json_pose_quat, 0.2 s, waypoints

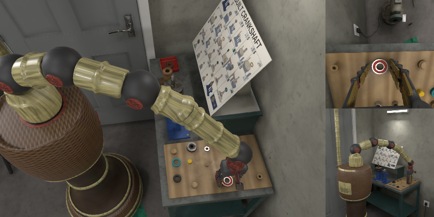R 629 -468 30, -1 1 -100, -96 28 1, 65. Base. Camera 302 -709 1096, 17 55 -82, 92 -39 -7
{"arm": {"position": [0.629, -0.468, 0.030], "rotation": [0.001, 0.598, -0.801, -0.004], "gripper": 0.065}, "base": [0.000, 0.000, 0.000]}

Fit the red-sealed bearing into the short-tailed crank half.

{"arm": {"gripper": 0.047}}
